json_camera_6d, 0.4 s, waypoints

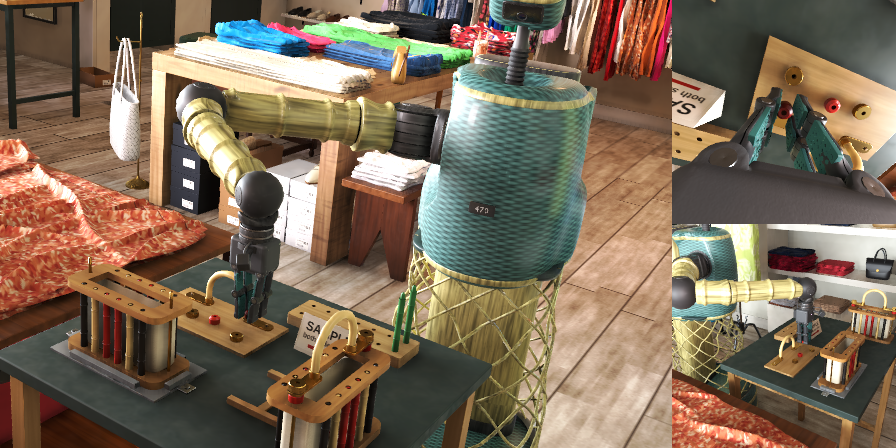R -162 161 1601, -10 93 36, -87 -26 43, 18. Base. Camera 801, 10 -93 -36
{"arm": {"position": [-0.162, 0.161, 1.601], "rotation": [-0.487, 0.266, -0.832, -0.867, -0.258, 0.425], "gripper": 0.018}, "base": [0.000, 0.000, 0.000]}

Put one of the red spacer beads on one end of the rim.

{"arm": {"position": [-0.164, 0.083, 1.553], "rotation": [-0.429, 0.283, -0.858, -0.897, -0.243, 0.369], "gripper": 0.000}, "base": [0.000, 0.000, 0.000]}
